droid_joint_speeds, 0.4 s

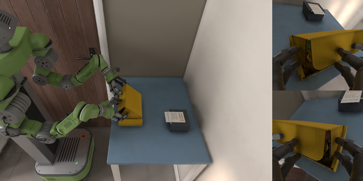R joints 2 -26 82 81 68 -109 119, 560 -78 127, 64 52 -57, 44 -85 -29, 77, tips 19 -48 146, 18 45 147, -18 47 147, -18 -47 146. L joints 0 -30 87 77 65 -105 117, 561 69 127, 64 -52 -57, -44 -85 28, 79, tips 19 48 146, 18 -46 147, -18 -47 147, -18 47 147. Torso joints 523. Base. Camera 626 -654 852, 2 71 -70, 100 -1 2

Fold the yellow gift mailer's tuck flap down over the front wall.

[0.00, 0.00, -0.01, 0.00, 0.00, 0.01, -0.01, 0.40, 0.000, 0.003, 0.000, 0.000, 0.005, -0.001, 0.000, 0.000, 0.000, 0.000, 0.000, 0.000, 0.28, 0.99, -0.17, -0.69, 0.93, -0.72, 0.43, 0.38, 0.000, 0.000, 0.000, 0.000, 0.000, 0.000, 0.000, 0.000, 0.000, 0.000, 0.000, 0.000, 0.004, 0.000, 0.000, 0.000]
